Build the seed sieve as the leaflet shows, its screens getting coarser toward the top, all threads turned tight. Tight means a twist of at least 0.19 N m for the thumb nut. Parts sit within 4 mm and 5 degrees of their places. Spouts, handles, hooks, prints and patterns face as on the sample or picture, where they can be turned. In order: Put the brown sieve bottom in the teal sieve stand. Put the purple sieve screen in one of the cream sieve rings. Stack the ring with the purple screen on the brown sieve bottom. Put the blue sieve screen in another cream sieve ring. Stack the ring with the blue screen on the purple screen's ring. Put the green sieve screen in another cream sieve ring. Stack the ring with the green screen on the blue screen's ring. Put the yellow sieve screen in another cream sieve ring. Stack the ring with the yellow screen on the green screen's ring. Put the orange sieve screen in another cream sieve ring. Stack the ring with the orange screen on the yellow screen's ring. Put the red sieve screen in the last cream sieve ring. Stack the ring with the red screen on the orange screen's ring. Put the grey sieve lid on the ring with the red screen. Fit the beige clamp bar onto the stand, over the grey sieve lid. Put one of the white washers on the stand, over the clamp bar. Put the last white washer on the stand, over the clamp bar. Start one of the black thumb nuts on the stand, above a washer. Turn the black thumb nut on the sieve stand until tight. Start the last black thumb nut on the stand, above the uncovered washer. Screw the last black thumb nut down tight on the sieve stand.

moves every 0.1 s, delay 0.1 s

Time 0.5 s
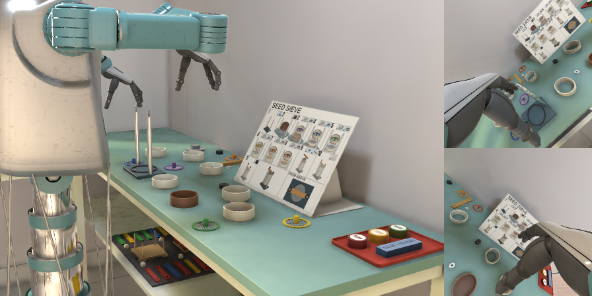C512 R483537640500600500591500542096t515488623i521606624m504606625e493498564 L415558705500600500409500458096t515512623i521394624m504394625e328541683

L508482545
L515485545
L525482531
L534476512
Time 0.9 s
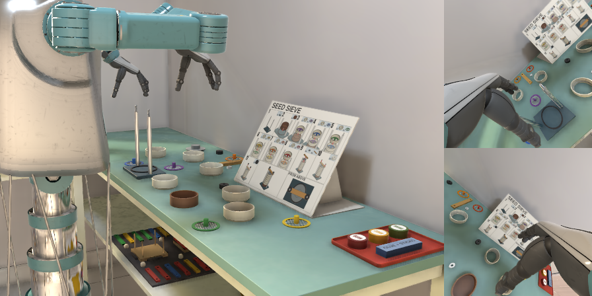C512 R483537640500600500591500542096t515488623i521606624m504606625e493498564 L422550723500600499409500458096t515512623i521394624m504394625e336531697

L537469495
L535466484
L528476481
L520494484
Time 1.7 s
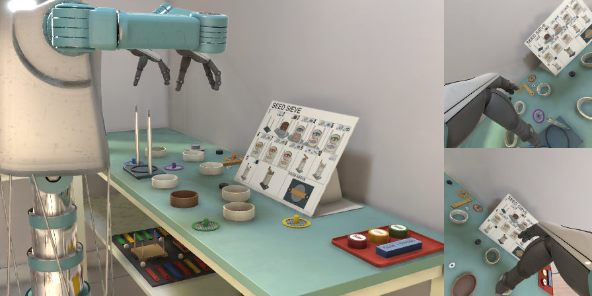C512 R483537640500600500591500542096t515488623i521606624m504606625e493498564 L439542716500600500409500457096t515512623i521394624m504394625e346509711

hold
hold
hold
hold
hold
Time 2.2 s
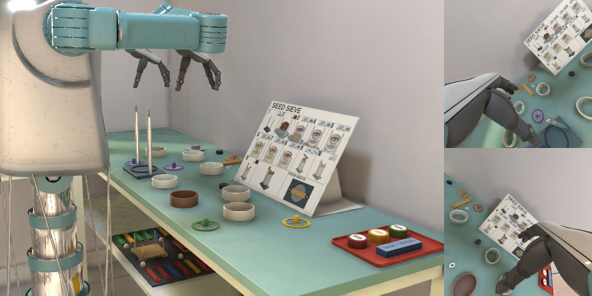C512 R483537640500600500591500542096t515488623i521606624m504606625e493498564 L439543716500600500409500458096t515512623i521394624m504394625e345509710

L501500500
L502501499499500500500e502500501
L504502498498500499500e503504500
L505503497e503505500
L506503496498501499500e504502501
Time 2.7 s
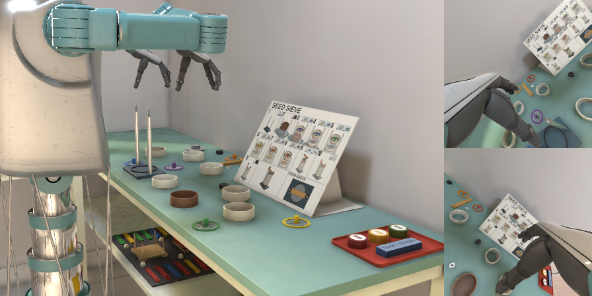C512 R483537640500600500591500542096t515488623i521606624m504606625e493498564 L440543715500600499409500458096t515512623i521394624m504394625e346509711

L507503495497501499500e505502502
L509503494497501498500e506502502
L510504493497501498500e506503502
L510504493497501499500e508504502
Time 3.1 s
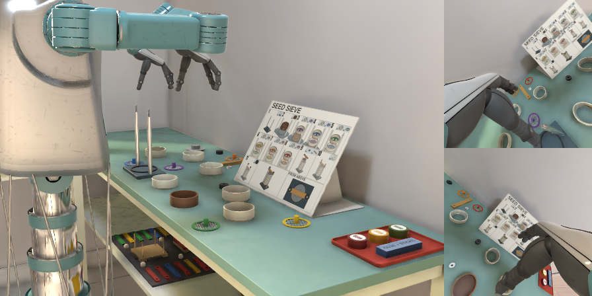C512 R483537640500600500591500542096t515488623i521606624m504606625e493498564 L443544713502600495409500459096t515512623i521394624m504394625e348510711

L511504492497501499500e509504502
L513504491496502498500e510503502
L514505490496502498500e510502503
L515504489497502498500e512501503
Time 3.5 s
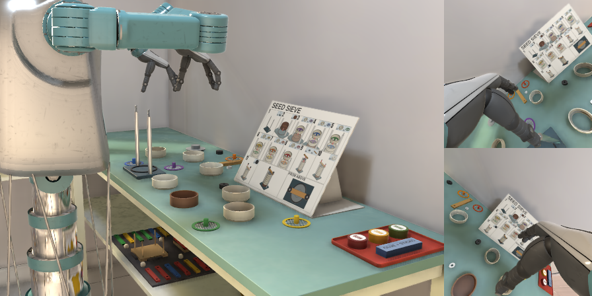C512 R483537640500600500591500542096t515488623i521606624m504606625e493498564 L448546709504599489408500461096t515512623i521394624m504394625e353512712

L515503489497502499500e512499504
L515502489497503499500e513497504
L515503489497503499500e513497504
L515503489498502499500e512494504
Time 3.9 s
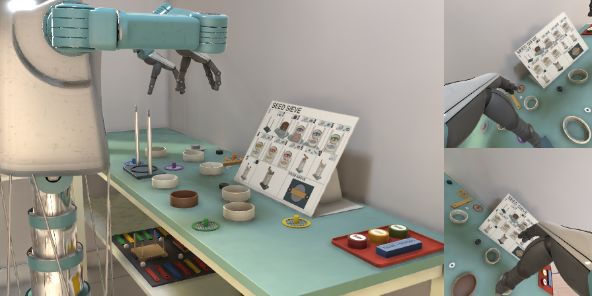C512 R483537640500600500591500542096t515488623i521606624m504606625e493498564 L454548705505599486407500464096t515512623i521394624m504394625e357511714

L514502490499502499500e513495503
L513501491499502500500e514494503
L513502492499502500500e513489504
L512501494500502500500e514488503
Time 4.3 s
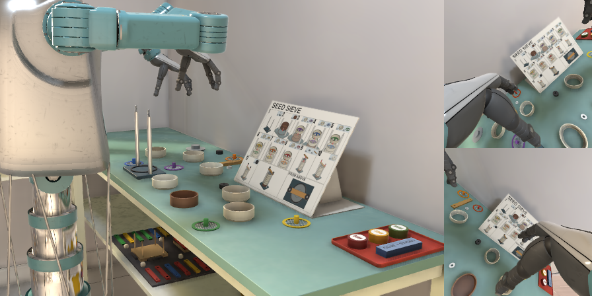C512 R483537640500600500591500542096t515488623i521606624m504606625e493498564 L461549700505598483406499467096t515512623i521394624m504394625e364508715

L510500496501502501500e512488503
L509500497502501501500e510486503
L508500500502500501500e511486502
L507500502502500501500e507484502
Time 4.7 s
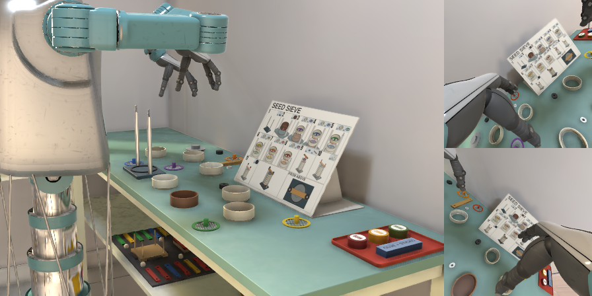C512 R483537640500600500591500542096t515488623i521606624m504606625e493498564 L465549698504599485405499469096t515512623i521394624m504394625e369503717

L504500505503500501500e507484501
L503499507503499501500e504484501
L502498509503499501500e506485500
L501498510503498501500e504484500
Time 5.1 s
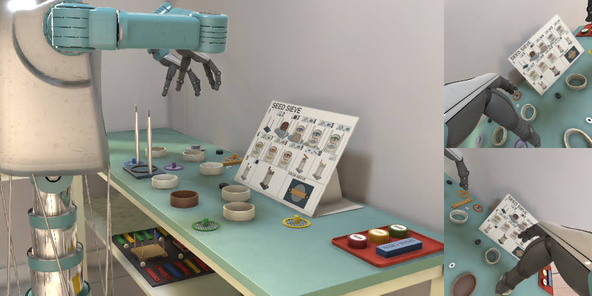C512 R483537640500600500591500542096t515488623i521606624m504606625e493498564 L467549701502599489405499468096t515512623i521394624m504394625e372496717

L500497512503497501500e502483500
L499497513504497501500e502484500
Re500500500 L498497513504497501500e500486499
L497497513503497501500e500487498
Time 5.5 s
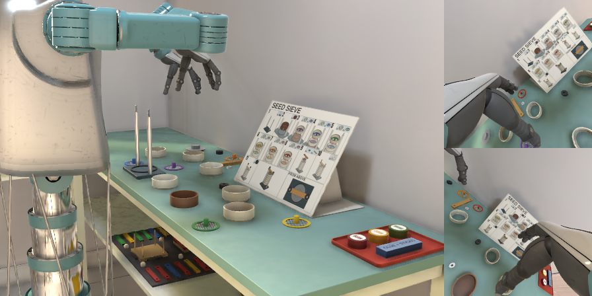C512 R483537640500600500591500542096t515488623i521606624m504606625e493498564 L467547705501600493406499465096t515512623i521394624m504394625e372491717

L497496513502497501500e497489499
L497496513502497501500e499488498
L496497512503498501500e499488498
L497497511503498500500e497493499
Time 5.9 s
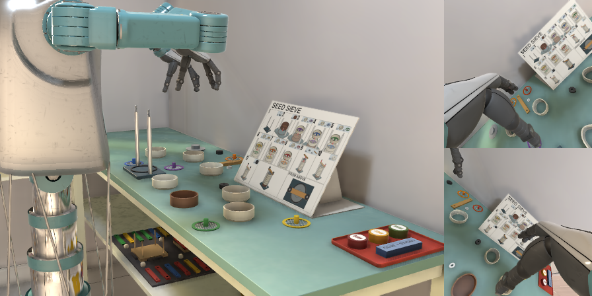C512 R483537640500600500591500542096t515488623i521606624m504606625e493499564 L465546712500600497408499460096t515512623i521394624m504394625e371485716

L497496509502498500500e497494499
L497498507501498500500e499495499
L498499504e499496499
L499499503501499500500
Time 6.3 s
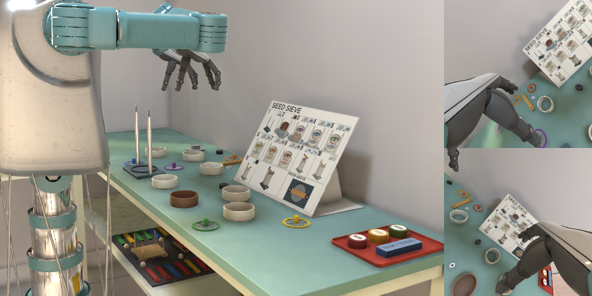C512 R483537640500600500591500542096t515488623i521606624m504606625e493498564 L464545715500600500409500458096t515512623i521394624m504394625e370482716

hold
hold
hold
hold
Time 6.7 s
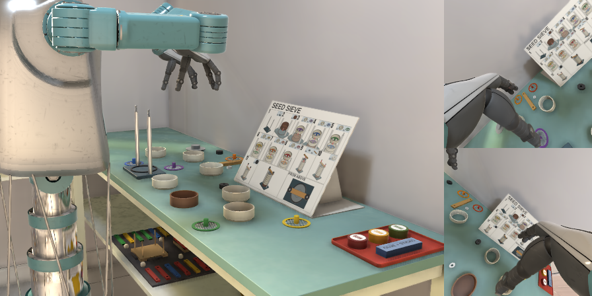C512 R483537640500600500591500542096t515488623i521606624m504606625e493498564 L464545716500600500409500458096t515512623i521394624m504394625e370482716

hold
R500499500e501501501 L500499500e500502500
Re501503501 Le499505499
R500499500e502506502 Le498511501
Re502507503 Le498514501
Re503509504 Le498516501
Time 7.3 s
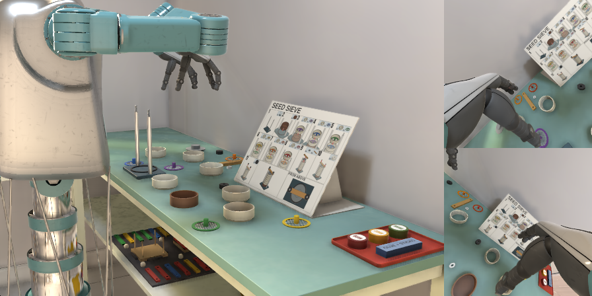C512 R483537640500600500591500542096t515488623i521606624m504606625e494500565 L464544716500600500409500457096t515512623i521394624m504394625e370486716

Re503510504 Le499517501
Re503510504 Le499517501
Re502509504 Le500516501
R500500500e502508504 L500500500e500515501
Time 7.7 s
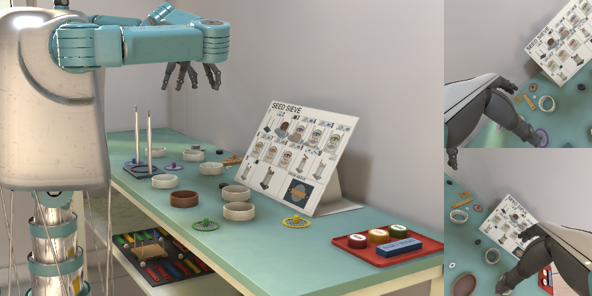C512 R483537640500600500591500543096t515488623i521606624m504606625e495504566 L464544716500600500409500458096t515512623i521394624m504394625e369491716

R500501500e502506503 Le501512501
Re502505502 L500501500e501509500
hold
hold
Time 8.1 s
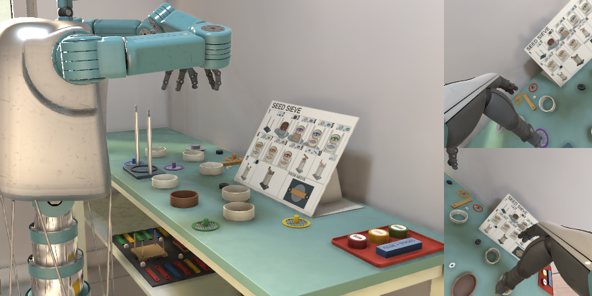C512 R483537640500600500591500542096t515488623i521606624m504606625e496507567 L464545716500600500409500457096t515512623i521394624m504394625e369497716

hold
hold
hold
hold
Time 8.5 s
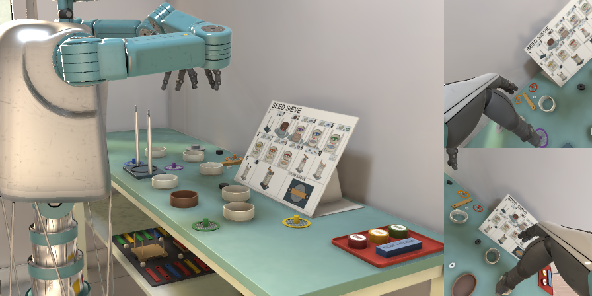C512 R483537640500600500591500542096t515488623i521606624m504606625e496506567 L464545716500600500409500458096t515512623i521394624m504394625e369497716

hold
Le500495499
Le500488497
Le501485496
Le501486496
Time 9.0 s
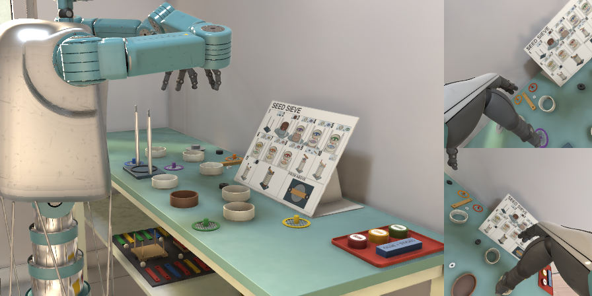C512 R483537640500600500591500542096t515488623i521606624m504606625e496506567 L464545716500600500409500458096t515512623i521394624m504394625e369493715

Le501484495
L500500500
hold
hold
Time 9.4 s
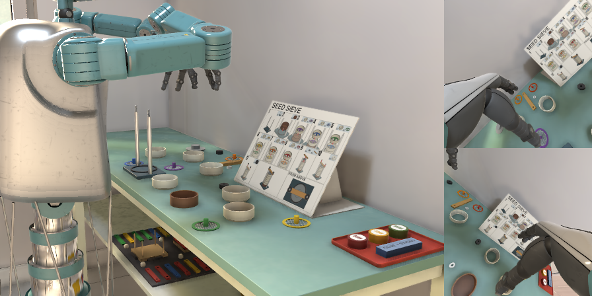C512 R483537640500600500591500542096t515488623i521606624m504606625e496507567 L464545716500600501409500458096t515512623i521394624m504394625e369489714

hold
hold
Li501500500
Li502500500m501500500
Lm502500500
Li502500500
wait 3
R504501490e505495488 L501506491499500500500
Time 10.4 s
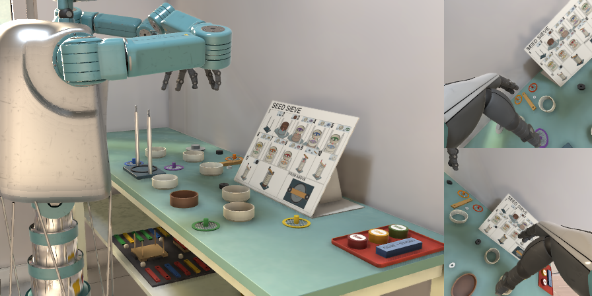C512 R483537640500600500591500542096t515488623i521606624m504606625e496506567 L464545716500600500409500458096t515512623i524395624m506394625e369489714

R509501478e509489475 L502513481e506505502
R515501465e513482460 L503521470e510513505
R518502456e512476449 L504526463e516514505
R519502451e509475441 L504530459500499500500e521515505
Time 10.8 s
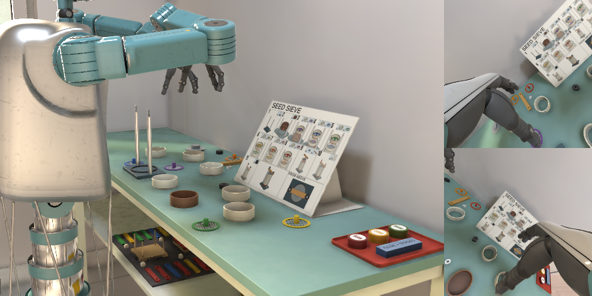C512 R487538629500600500591500542096t515488623i521606624m504606625e500500552 L465551707500600500409500457096t515512623i524395624m506394625e373493716

R520502448e506486439 L505530456e528517504
R520503447 L505531455500499500500e532516503
R521503448 L505531455e536510500
R521503448 L505532455499499500500
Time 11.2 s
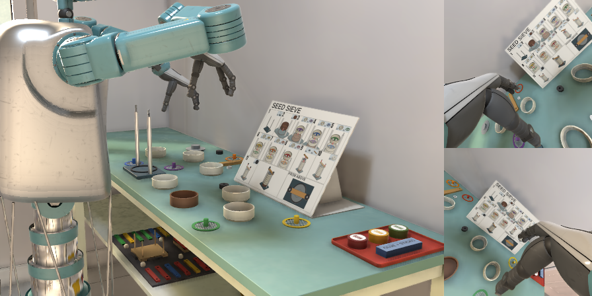C512 R495539607500600501591500542096t515488623i521606624m504606625e502498526 L467564689500600500410500456096t515512623i524395624m506394625e386498717

R520503448 L505532455
R520503448 L504532455500499500500
R521503448 L505531456500498500500
R521503448 L505531456e552517479
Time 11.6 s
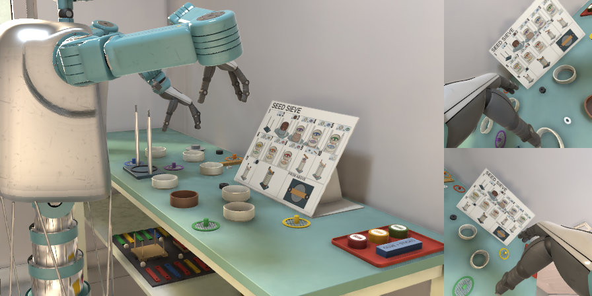C512 R503540588500600501590500543096t515488623i521606624m504606625e498502506 L468575672500600500411500455096t515512623i524395624m506394625e401501714

R521503448 L505531456e550519475
R521502447 L504532456500499500500e547524472
R520502447 L504532456e543528469
R520503448 L504533459500499500500e537531467
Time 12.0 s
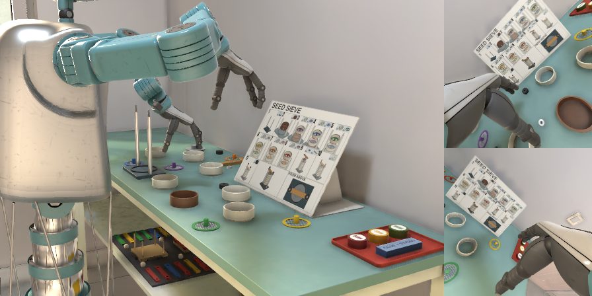C512 R512541566500600500590500543096t515488623i521606624m504606625e484507483 L470589654500600500411500453096t515512623i524395624m506394625e422510704

R521503449 L504534463e530531468
R519502454 L503532471e521528473
R516502460 L502529479e513525480
R512502468 L501524489e507519487
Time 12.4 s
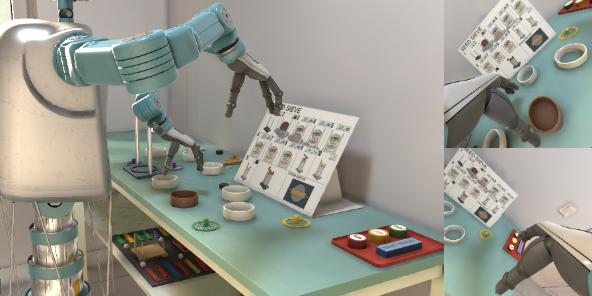C512 R520542545500600500591500542096t515488623i521606624m504606625e468511470 L472602638500600500412500453096t515512623i524395624m506394625e435522690

R509502476 L501518495e503513493
R505500487 L501510499e500506497
R502500496
hold
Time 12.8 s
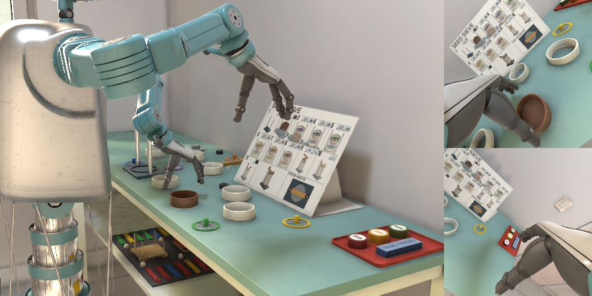C512 R524543535500600500590500543096t515488623i521606624m504606625e461512466 L472610635500600500412500453096t515512623i524395624m506394625e437528686

L500500500
R500500500
L500504500
L500513500
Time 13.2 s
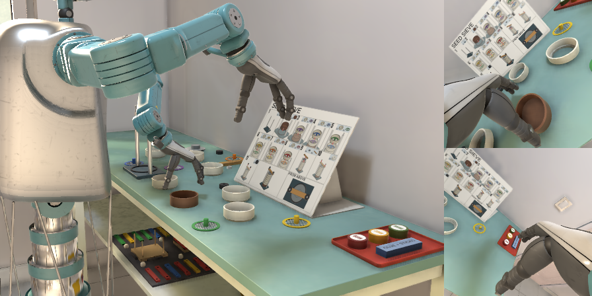C512 R524543535500600500591500542096t515488623i521606624m504606625e461512466 L472610635500600500412500453096t515512623i524395624m506394625e437528686

L501520501
L501522501
L500518500
L499513499e501507496
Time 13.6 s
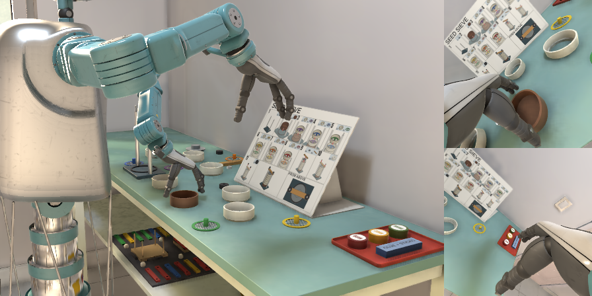C512 R524543535500600500591500542096t515488623i521606624m504606625e461512466 L472619635500600500412500453096t515512623i524395624m506394625e436535685

L500507500e502502497
hold
hold
hold
L500501500t500495501i500508501m500506500
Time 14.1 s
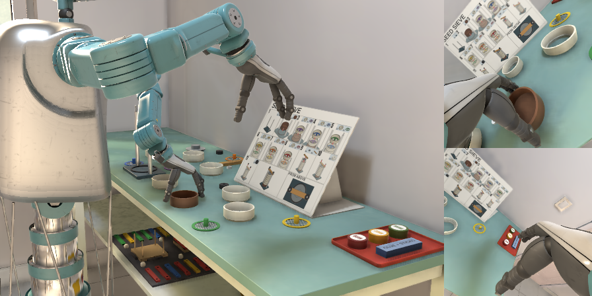C512 R524543535500600500591500542096t515488623i521606624m504606625e461512466 L472621635500600500412500453096t515512623i524395624m506394625e437535684

Lt500489501i500514501m500511500
Lt500489501m500512500
L500499500t500494500i500504500m500505500
Lt500501500i500499500m500505500
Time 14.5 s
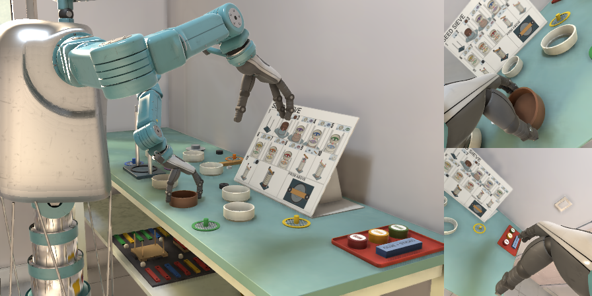C512 R524543535500600500591500542096t515488623i521606624m504606625e461512466 L472621635500600500412500453084t515504624i524405625m506404625e437535684

Lt500495501i500503500m500501500
L500498500t500489502i499506501m500504500
L500494500t500482502i499508501m500505500
L500489500i499508501m500506500
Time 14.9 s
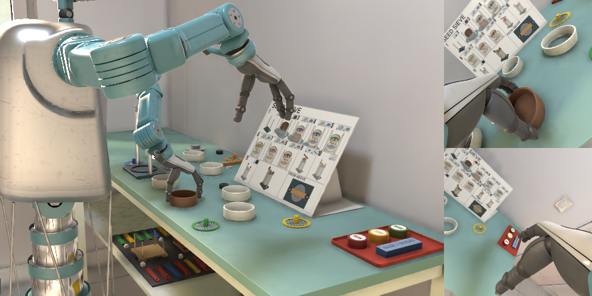C512 R524543535500600500591500542096t515488623i521606624m504606625e461512466 L472620635500600500412500453083t515503624i524405625m506405625e437535684

L500484502m500507500
L500479510
L500475519t501486501e492477519
L499471531e485471526
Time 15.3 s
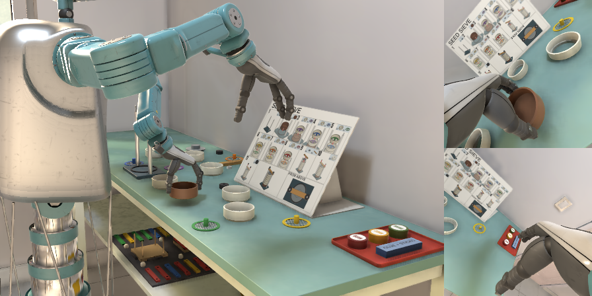C512 R524543535500600500591500542096t515488623i521606624m504606625e461512466 L473612639500600500412500453082t515502625i524405625m506405625e435528689

L498469540e476467533
L498468545e469467534
L497467546e464468532
L496467546500499500500e460470529
